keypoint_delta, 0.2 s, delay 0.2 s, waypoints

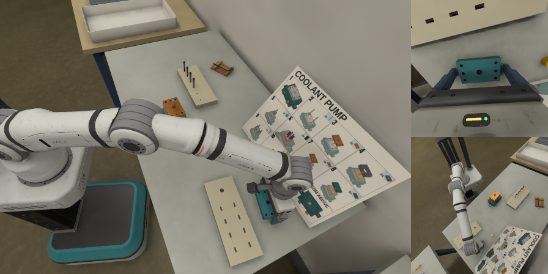R 240 679 212, 1 100 0, -17 0 99, 110. Base. Camera 693, 5 83 56, 100 -5 0

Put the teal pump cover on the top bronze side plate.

R500500500493500539507500461 B500500500
